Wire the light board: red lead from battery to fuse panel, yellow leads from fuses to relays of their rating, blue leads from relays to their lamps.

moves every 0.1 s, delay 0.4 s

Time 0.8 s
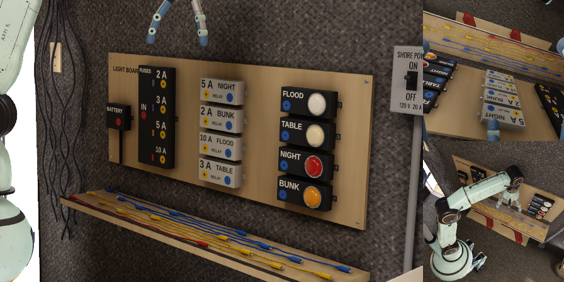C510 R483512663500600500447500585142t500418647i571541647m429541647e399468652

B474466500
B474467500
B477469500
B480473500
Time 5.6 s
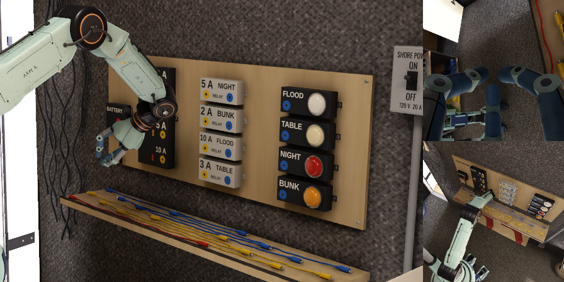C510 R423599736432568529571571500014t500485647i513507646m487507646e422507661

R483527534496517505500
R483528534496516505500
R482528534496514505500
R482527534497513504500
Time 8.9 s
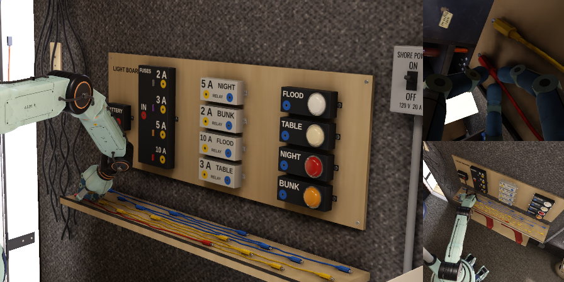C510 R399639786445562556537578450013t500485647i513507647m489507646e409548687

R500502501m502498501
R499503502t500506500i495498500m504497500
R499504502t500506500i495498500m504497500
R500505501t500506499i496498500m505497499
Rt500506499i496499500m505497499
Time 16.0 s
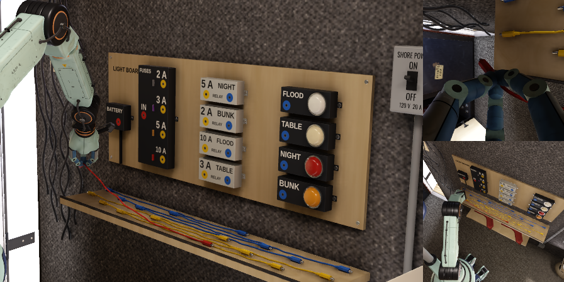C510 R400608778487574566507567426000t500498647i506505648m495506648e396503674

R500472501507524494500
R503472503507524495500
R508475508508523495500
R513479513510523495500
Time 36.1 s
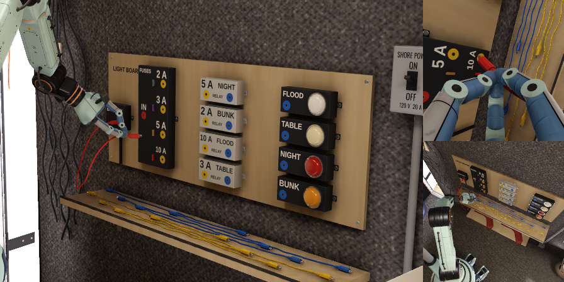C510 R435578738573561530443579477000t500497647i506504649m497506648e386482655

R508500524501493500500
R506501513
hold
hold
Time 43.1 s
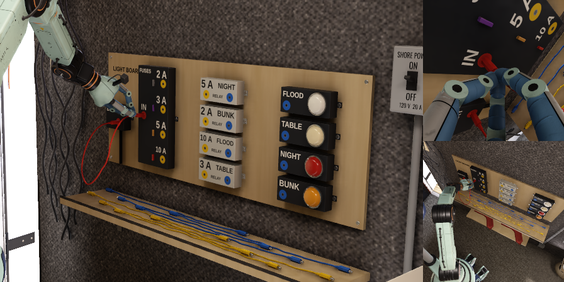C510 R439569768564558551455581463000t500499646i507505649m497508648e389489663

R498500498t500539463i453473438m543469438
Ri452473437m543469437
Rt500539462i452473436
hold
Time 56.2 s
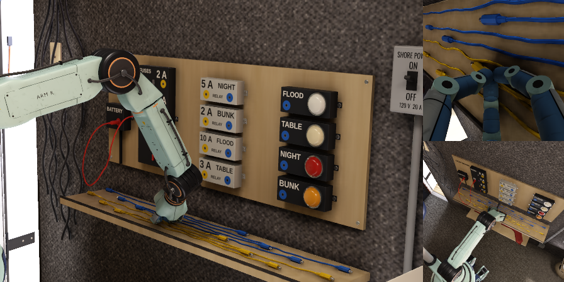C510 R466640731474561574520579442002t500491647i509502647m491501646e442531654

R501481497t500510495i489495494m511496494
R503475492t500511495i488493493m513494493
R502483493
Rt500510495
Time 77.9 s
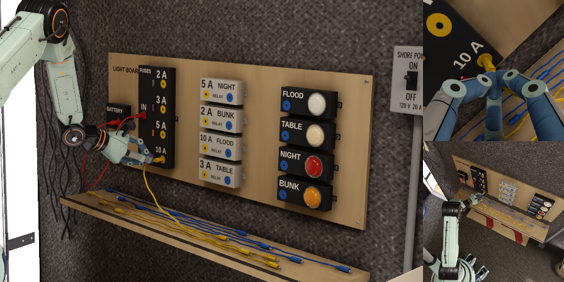C510 R453601751578539549489586450000t500497646i505505648m494504648e398504674

R492488476502506501500i501501501m499501501
R503484466503510503500
R513482457504514504500m501499500
R521484454505517504500
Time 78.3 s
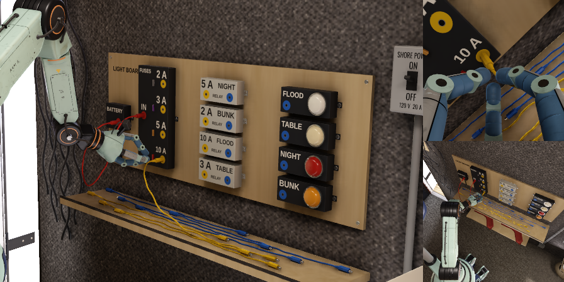C510 R449599747578539549489586450011t500486646i512507646m488507646e396501672

R526489455505519505500
R530496456505521505500
R533501456506523505500
R534506459506523506500
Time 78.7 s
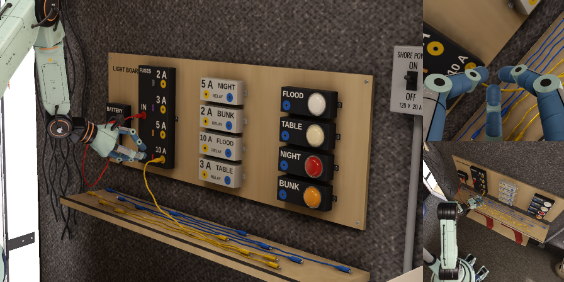C510 R450593733582540540479587456015t500485647i513508647m487508647e395493666

R535510461506524506500
R537514462506524506500
R537518464506523506500
R538520466506522505500
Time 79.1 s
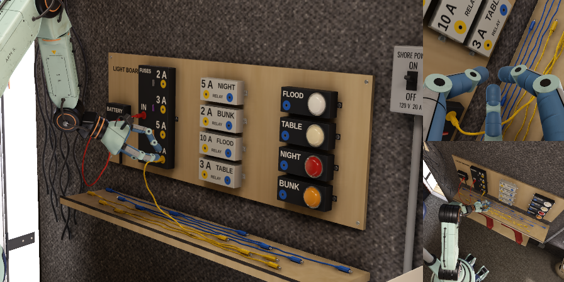C510 R463591713588544518461588472014t500485647i513508647m487507647e398489659

R537522468505520505500
R537525469505518505500
R537527471505516504500
R537529473503512503500
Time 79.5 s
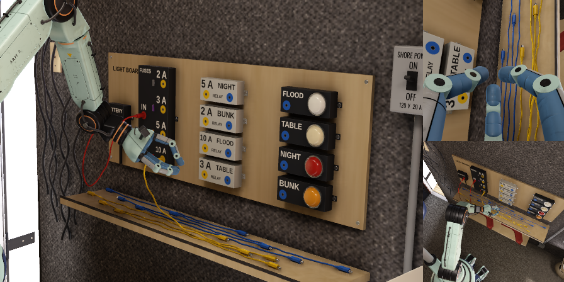C510 R479597696585552492447585497014t500485647i513508647m487507647e407492658

R538530474502508502500
R538531476
R537532477501501500500
R534531480
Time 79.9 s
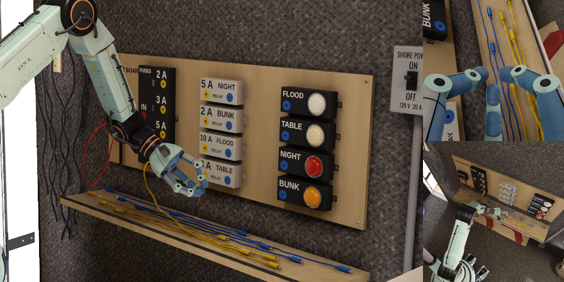C510 R495608683576559474443580518014t500485647i513508647m487507647e418500658

R532529483
R526524486
R520518490
R511510495
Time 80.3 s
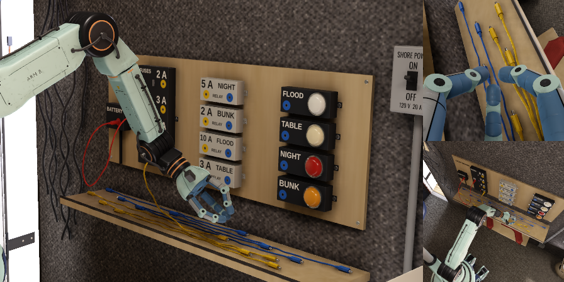C510 R511621672572562469443579524014t500485647i513508647m487507647e431512656

hold
hold
hold
hold
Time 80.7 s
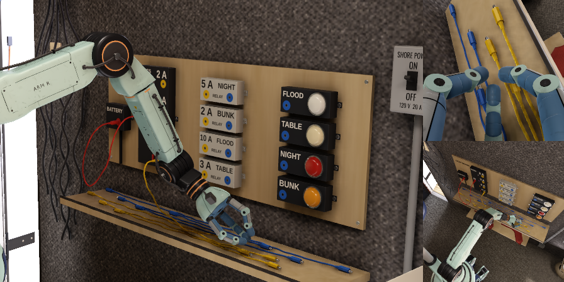C510 R523632666572562469443579524014t500485647i513508647m487507647e439523654

hold
hold
R499500500
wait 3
R511506496
R520511492
R519513492
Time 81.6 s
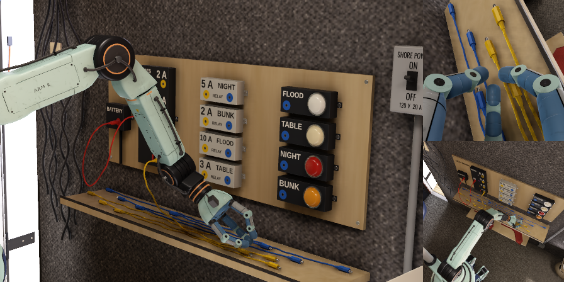C510 R524633666573562470443579524014t500485647i513508647m487507647e439524654

R511510495
R505508497
R502506499
R501504500
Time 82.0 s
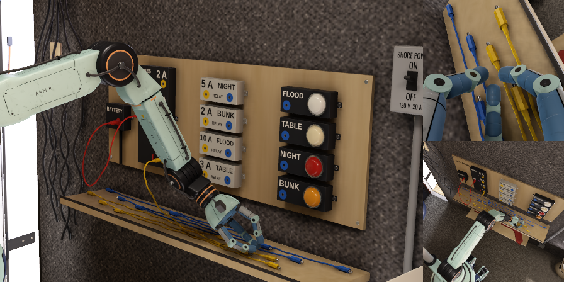C510 R529636664573562470443579524014t500485647i513508647m487507647e441527653

hold
hold
hold
hold
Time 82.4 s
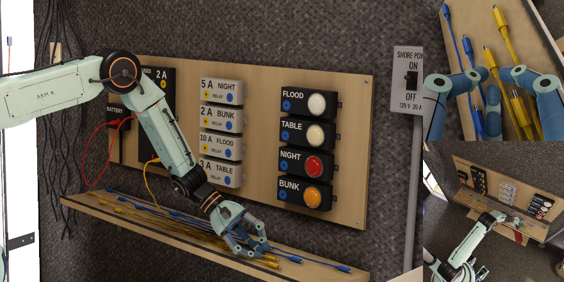C510 R531639663573562470443579524014t500485647i513508647m487507647e443531652

R500503500t500505500i496498500m504498500
R500506500
Rt500505500i496498500m504498500
Rt500505500i495499500m505499500
Rt500505500i495500500
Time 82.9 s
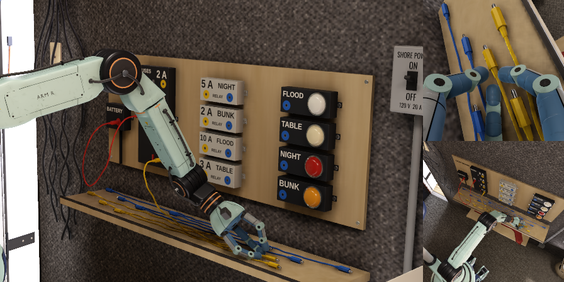C510 R532639663573562470443579524014t500485647i513507647m487507647e444531652

Rt500505500i494500500m505500500
Rt500506499i494499499m505499500
Rt500503499i493499499m506499500
R501496500500501500500t500502499i492498499m507498499
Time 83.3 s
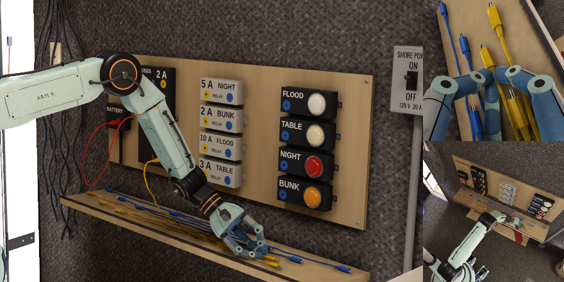C510 R531640663573562470443579524004t500491647i510503647m491503646e444532652

R500489500t500501499m503500499
R496480502t500507497i491497495m508497495
R492476503t500511495i488495492m512495493
R494483503
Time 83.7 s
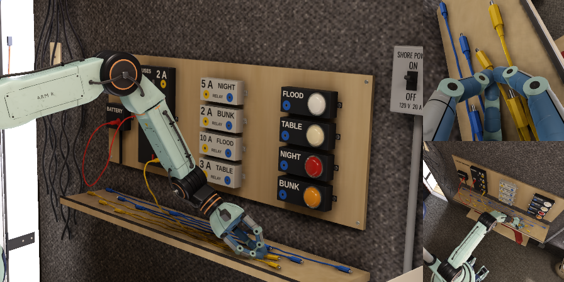C510 R531640663573561470443579524000t500494648i509502648m492502648e444532652

Rt500509496
R500500500
hold
hold
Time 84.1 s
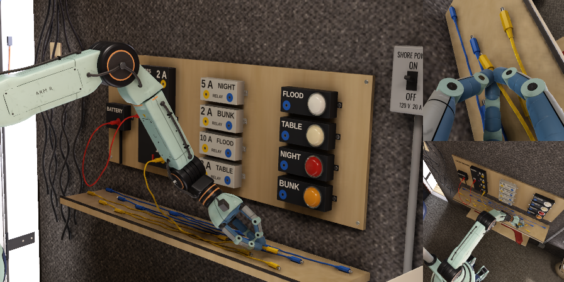C510 R530633663573562469444579525000t500494648i508503649m492503648e441526652

hold
hold
hold
hold
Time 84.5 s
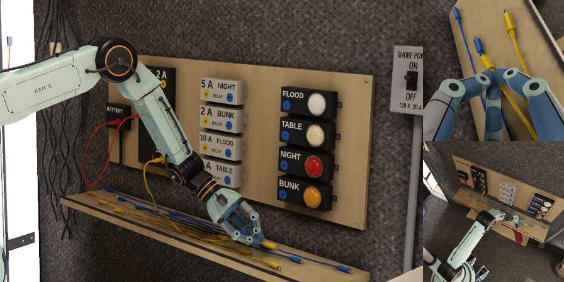C510 R529631664573562469444579525000t500495648i508504649m493504648e441525652

hold
hold
hold
hold
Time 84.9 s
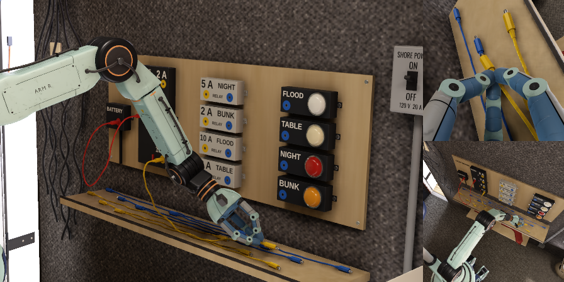C510 R529631664573561469444579525000t500495648i508504649m493504648e441525652

hold
hold
hold
hold
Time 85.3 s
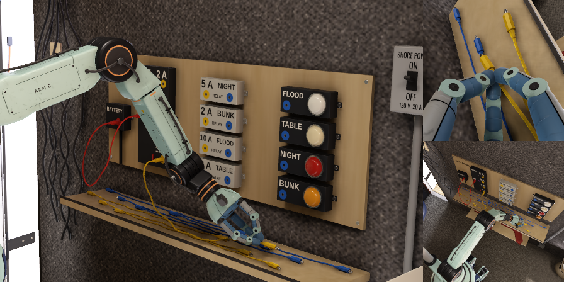C510 R529631664573561469444579525000t500495648i508504649m493504648e441525652

hold
hold
hold
hold
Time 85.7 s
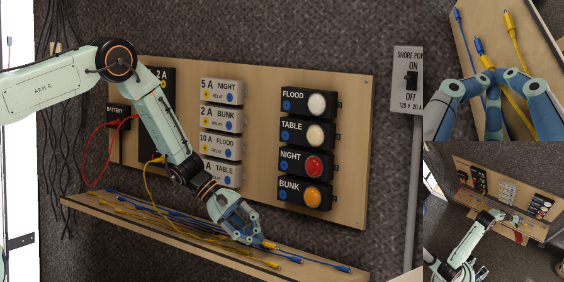C510 R529631664573561469444579525000t500495648i508504649m493504648e441525652

hold
hold
hold
hold
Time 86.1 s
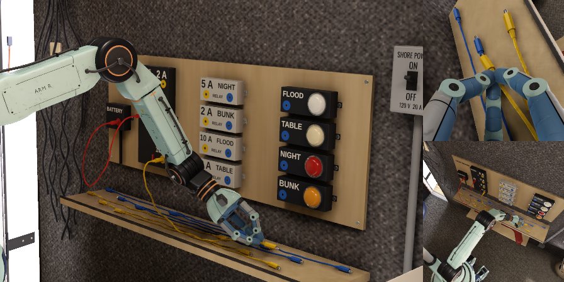C510 R529631664573561469444579525000t500495648i508504649m493504648e441525652

hold
hold
hold
hold
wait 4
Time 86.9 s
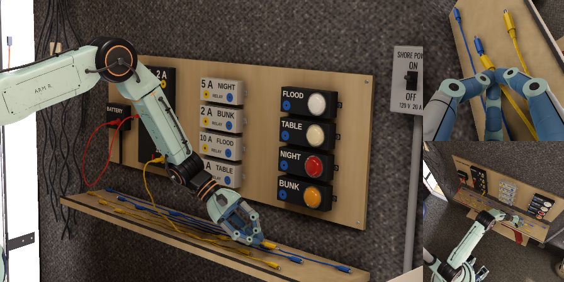C510 R529631664573561469444579525000t500495648i508504649m493504648e441525652

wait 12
R489488505498496499500t500512494i483491490m516491490
R478475510496491498500t500524484i469482474m531482475
R469468516494486497500t500536470i457476451m543475452
R464470518493483497500t500540462i454474439m545473440
R462471521491481496500m544473440
R462473521490479496500
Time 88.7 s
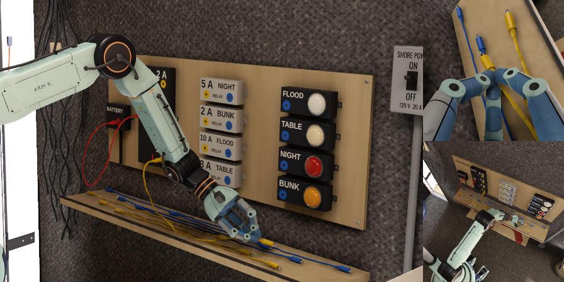C510 R526628665574560471444580521000t500496647i507504649m493504648e440523652

R462474522490478496500t500538464
R463474522490477495500
R464475524490476495500
R465476525490477496500
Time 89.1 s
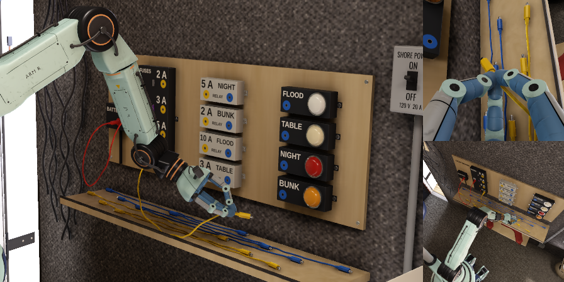C510 R511615673584553485446584496000t500498646i506505648m495505647e430508653

R465476526490477496500
R466476528490477495500
R470476532490478495500
R474476535491479496500
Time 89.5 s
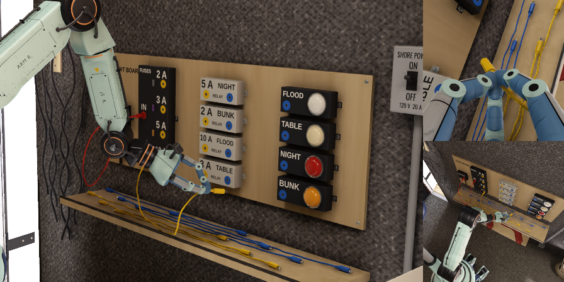C510 R494604684588546508459585467000t500498646i506505648m495505647e420496652

R482479536493483497500
R492484536494486498500
R503489531496490498500t500536466i456473443m543473444
R510494522497493499500t500532473i459475453m540475454
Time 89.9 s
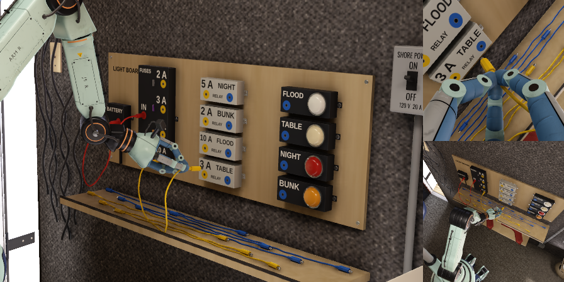C510 R480593697585543531480580444000t500498646i506505648m495505647e411488649

R508498512t500530476i461476458m538476459
Rt500526481i466479467m533478468
Rt500520487i472482476m527482477
Ri472482477
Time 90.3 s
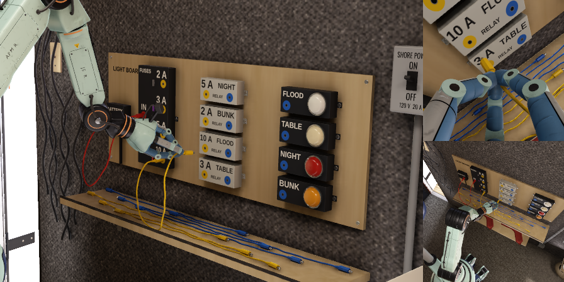C510 R477586711580543542494576435000t500498646i506505648m495505647e406484647

R500500500500499499500
R501500501501500499500
R506501504505503495500
R510501507508506491500
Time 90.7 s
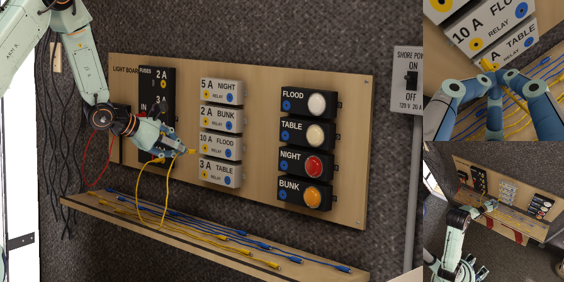C510 R479586713579543543495575434000t500497646i506505648m495505648e407485648

R510501508506504493500t500523484i470481473m529481474
R507500506t500521486i472483476m527482477
R504500504
R502500503
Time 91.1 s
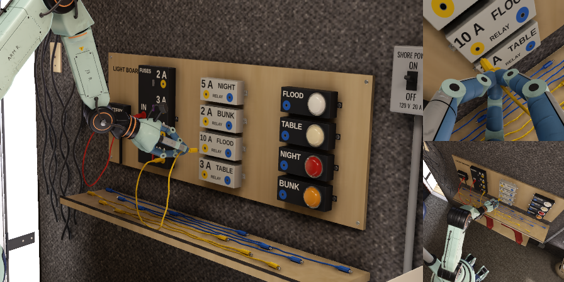C510 R480586714582537543498578438000t500497647i506505648m495505648e408487649

R502500502
R502500502
R502500501
R502500501
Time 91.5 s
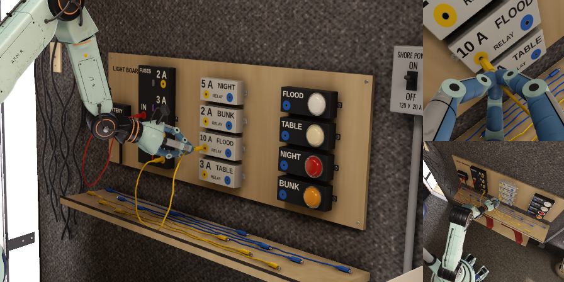C510 R483586717585532543499581441000t500497646i506505648m495505648e410491653

Rt500523484i470481473m529481474
R501500501t500527481i466479467m533478468
Rt500530476i462477460m537476461
Rt500533472i459475453m540475454
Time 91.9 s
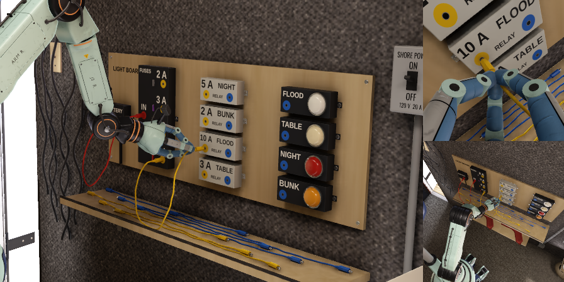C510 R484586717585532543499581441000t500497646i506505648m495505648e410491654

R502500502t500537466i456473443m543473444
R504499504t500538464i455473439m544472440
R506499506
R508499508
R509500508501500500500t500536466i456473441m543472442
R509500509t500534470i457473448m541473449
R508500507t500531475i460475455m539474456
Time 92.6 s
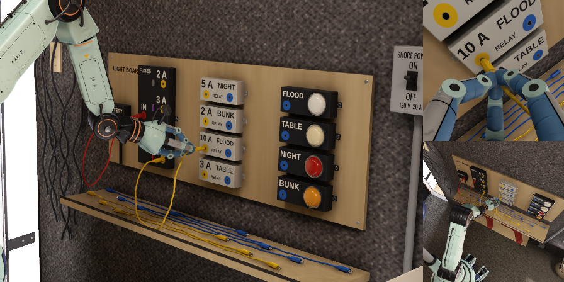C510 R484586718585532543499581441000t500498646i506505648m495506647e411491654

R509499507t500528478i463476461m536476462
R508499506t500524482i466478467m533477468
R505499503t500521486i469480473m529479474
R501500499t500518489i474482479m525482480
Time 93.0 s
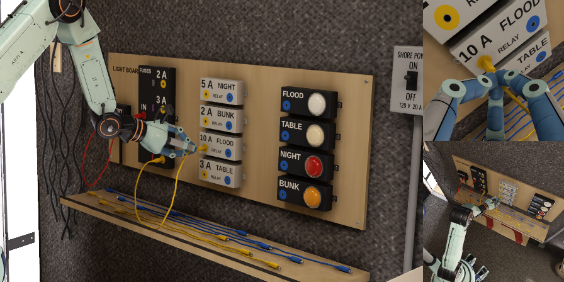C510 R485586719585532542499581441000t500499645i506505648m496506647e411492654

R499500497t500514492i478485484m520485485
R498500497t500515491m521485484
Rt500516490i477485482m522485483
Rt500517489i476485481m523484482
